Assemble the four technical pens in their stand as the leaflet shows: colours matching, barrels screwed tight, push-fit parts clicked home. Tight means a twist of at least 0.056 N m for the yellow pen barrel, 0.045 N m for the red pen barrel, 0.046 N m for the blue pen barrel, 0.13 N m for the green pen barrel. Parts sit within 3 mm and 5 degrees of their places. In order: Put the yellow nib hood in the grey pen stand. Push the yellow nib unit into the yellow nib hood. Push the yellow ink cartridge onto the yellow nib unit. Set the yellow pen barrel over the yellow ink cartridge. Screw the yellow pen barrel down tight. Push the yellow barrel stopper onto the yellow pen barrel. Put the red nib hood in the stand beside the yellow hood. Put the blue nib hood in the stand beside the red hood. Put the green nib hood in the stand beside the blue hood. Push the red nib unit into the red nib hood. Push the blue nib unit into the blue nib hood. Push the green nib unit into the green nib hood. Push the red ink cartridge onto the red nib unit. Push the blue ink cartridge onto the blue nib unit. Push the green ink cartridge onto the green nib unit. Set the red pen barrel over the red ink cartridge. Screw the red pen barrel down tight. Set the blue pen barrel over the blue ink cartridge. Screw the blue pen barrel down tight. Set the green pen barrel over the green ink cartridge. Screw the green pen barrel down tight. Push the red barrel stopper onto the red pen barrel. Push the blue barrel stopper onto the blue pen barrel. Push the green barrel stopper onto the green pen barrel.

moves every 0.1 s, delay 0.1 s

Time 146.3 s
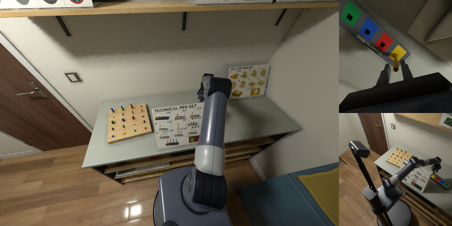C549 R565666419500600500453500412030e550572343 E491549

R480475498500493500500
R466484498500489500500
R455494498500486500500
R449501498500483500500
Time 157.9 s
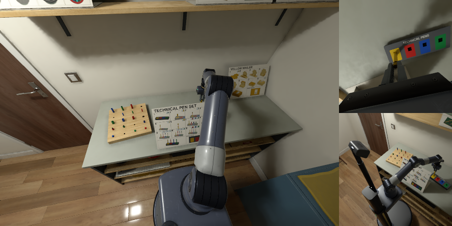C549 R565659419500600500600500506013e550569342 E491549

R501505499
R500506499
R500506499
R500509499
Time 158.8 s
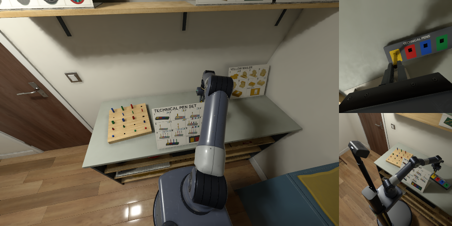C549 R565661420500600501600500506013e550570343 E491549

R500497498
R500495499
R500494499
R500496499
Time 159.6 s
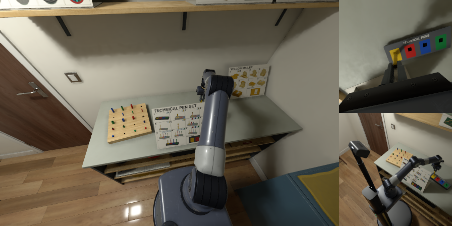C549 R565659419500600500600500506013e550569342 E491549

R500504499
R500502499500500500518
hold
hold
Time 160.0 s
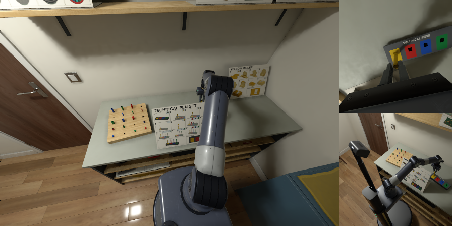C549 R565661419500600500600500506022e550569342 E491549

hold
hold
hold
R499488499
R494478498500498500500
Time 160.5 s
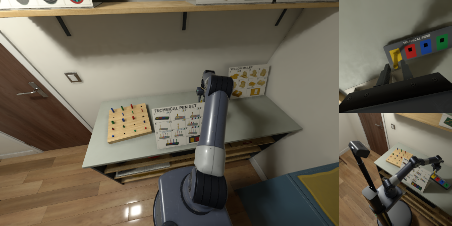C549 R565660419500600500600500506031e550569342 E491549

R480479495500493500500
R465486492500487500500
R455495490500483500500
R452501490500482500500
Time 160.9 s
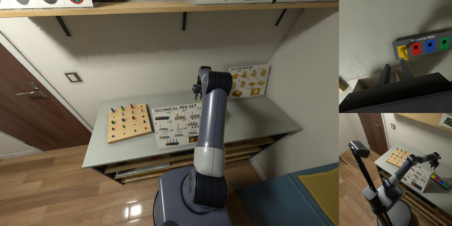C549 R554653417500600500598500520031e545563339 E491549

R451504490500482500500
R451505490500482500500
R451506490500481500500
R451506489500481501500
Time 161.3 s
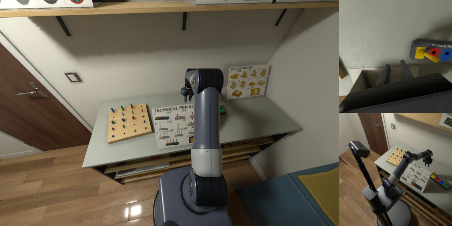C549 R533655413500600500589499546031e535559336 E491549

R452505489500482501500
R451505490500482500500
R451506490500482500500
R452506490500482500500
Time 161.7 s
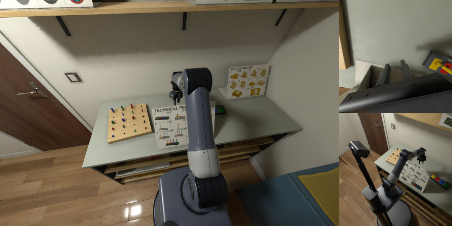C549 R511658408500600500572499569031e524558335 E491549

R452505490500481500500
R451505490500481501500
R451506490500482501500
R451506490500482500500
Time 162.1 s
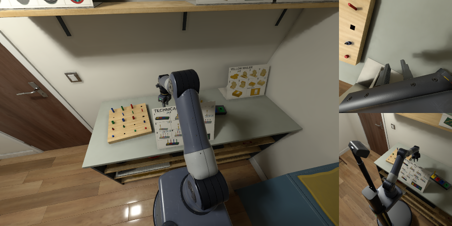C549 R492660404500600500552500585031e514559334 E491549

R451505489500482500500
R453505489500482500500
R452506490500482501500
R452506491500482501500
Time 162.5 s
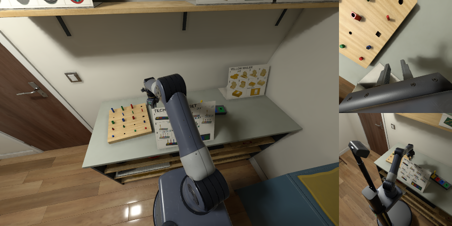C549 R470663400501600500527500596031e502563333 E491549

R452505490500482500500
R452505490500482500500
R452506490500481501500
R454508490500482501500
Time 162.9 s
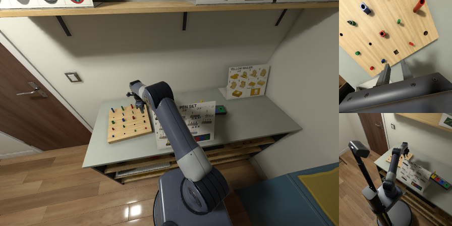C549 R446667395500600500495500600031e491571332 E491549

R457511491500484500500
R464515492500486500500
R478515495500491501500
R490512497500496501500
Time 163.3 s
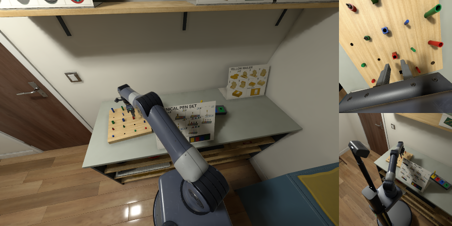C549 R428673391501600500472501596031e481583331 E491549

R497507499
R499502499
hold
hold
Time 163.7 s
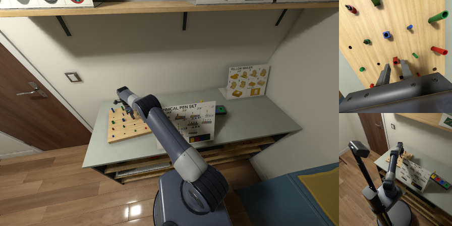C549 R426675391500600500470500595031e479587331 E491549

hold
hold
R502498499
R503498500
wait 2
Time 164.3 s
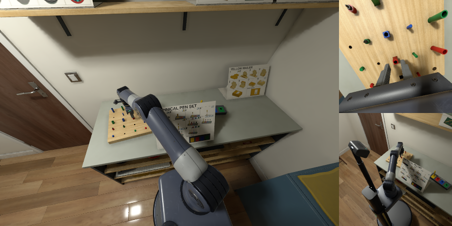C549 R427675391500600500470500596031e479587331 E491549

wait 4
R500508498
R499516498500499500500
R500517499
R501511500
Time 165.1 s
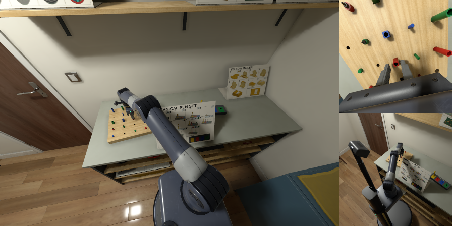C549 R426679391500600499470501595031e478589331 E491549

R501506499
hold
hold
R501499499501500500470
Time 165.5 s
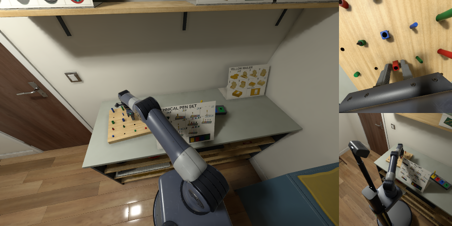C549 R426683391500600499470501595031e478591332 E491549

hold
hold
hold
hold
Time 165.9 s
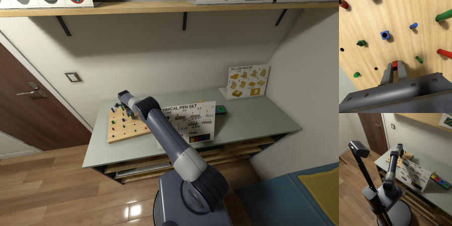C549 R426683391500600500470500595015e478591332 E491549

hold
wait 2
R502489499
R502478499
R502472499
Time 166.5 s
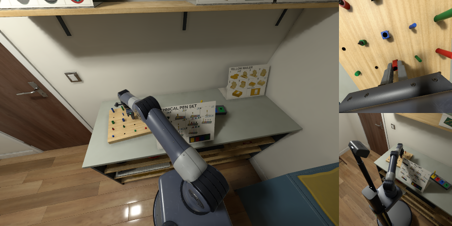C549 R426681391500600500470500595014e478590331 E491549

R502472500
R503470500
R505468500
R508467500
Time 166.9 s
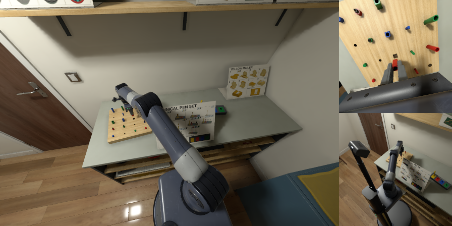C549 R427667391500600500470500595014e480583330 E491549

R512465501499501500500
R518466502
R525467503500501500500
R536474505500502500500
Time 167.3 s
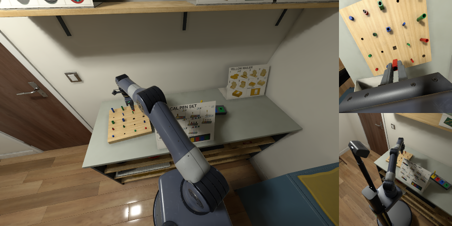C549 R432654392500600500470500596014e484574328 E491549

R545482507500502500500
R551491508500502500500
R553496508500502500500
R554499508500502499500
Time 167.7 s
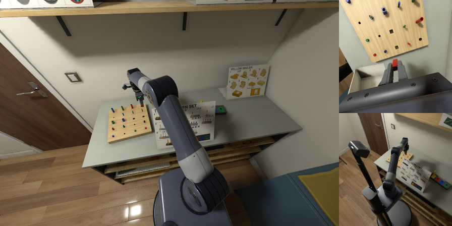C549 R450646395500600500473500596014e494563327 E491549

R554499508500503499500
R554499508500503500500
R555499508500502500500
R555499508500502500500
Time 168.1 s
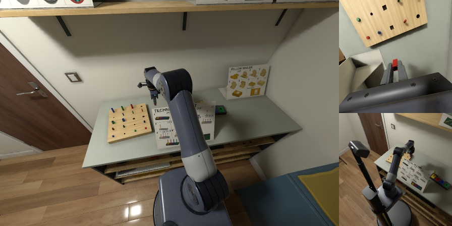C549 R476646400500600500477500597014e506556328 E491549

R554499509500502500500
R553499509500503499500
R554499508500503499500
R554499508500502500500
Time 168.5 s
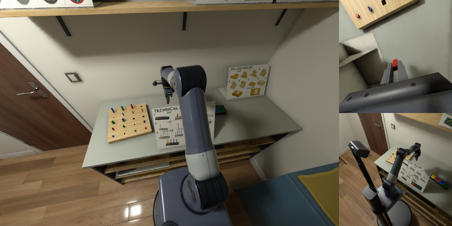C549 R496646404500600500481500598014e517553329 E491549

R554499508500502500500
R554499508501503499500
R553499508
R553499508500502500500
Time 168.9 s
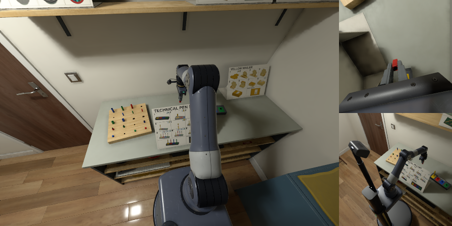C549 R523646409500600500485500599014e528553331 E491549

R554499509500503500500
R554499509500503500500
R554500508500502500500
R553500508500502499500
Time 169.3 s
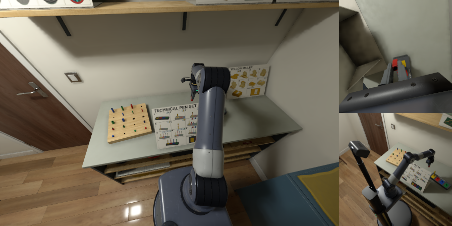C549 R547646414499600500488500599014e539556334 E491549

R552500508500503499500
R551506508
R546514507500502500500
R536524505
